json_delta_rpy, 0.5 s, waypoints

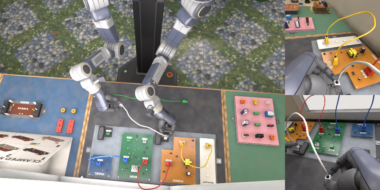R 446 -94 115, -19 67 -72, 97 1 -25, 1, tips 17 35 124, 18 58 126, 6 45 62, -10 43 56, -22 42 51. L 554 139 52, 64 -1 -77, 1 -100 2, 2, tips 16 -33 125, 17 -57 125, 7 -44 64, -10 -43 57, -21 -41 52. Base. Camera 789 63 1092, -38 -5 -92, -9 100 -1

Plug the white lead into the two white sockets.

{"right": {"position": {"x": 0.7, "y": -0.6, "z": 0.3}, "grip": 0.00, "thumb": {"thumb_x": 2.4, "thumb_y": 16.3, "thumb_z": -5.4}, "index": {"index_x": 1.5, "index_y": -16.6, "index_z": -6.4}, "middle": {"middle_x": 0.0, "middle_y": 0.0, "middle_z": -0.1}, "ring": {"ring_x": -0.1, "ring_y": 0.3, "ring_z": -0.2}, "little": {"little_x": 0.6, "little_y": -0.9, "little_z": 0.6}}, "left": {"position": {"x": 1.4, "y": -0.1, "z": -4.3}, "rotation": {"roll": -0.5, "pitch": 19.9, "yaw": -0.5}, "grip": 0.00, "thumb": {"thumb_x": 1.0, "thumb_y": -16.3, "thumb_z": -5.3}, "index": {"index_x": 2.0, "index_y": 15.2, "index_z": -5.4}, "middle": {"middle_x": 0.0, "middle_y": -1.0, "middle_z": -1.0}, "ring": {"ring_x": 0.4, "ring_y": 1.3, "ring_z": 0.2}, "little": {"little_x": 0.0, "little_y": 0.0, "little_z": -1.0}}, "base": {"forward": -0.7, "left": 0.5, "turn_left": 0.0}}
